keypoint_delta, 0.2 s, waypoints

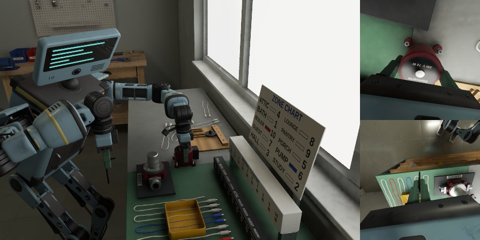R -258 512 833, -1 100 0, -26 0 96, 4. L -6 697 1193, 0 100 0, -15 0 99, 86. Base. Camera 737, -1 40 92, 100 4 0

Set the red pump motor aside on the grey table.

R500500500498500505501500496 L500496500502500488498500512 B500500500
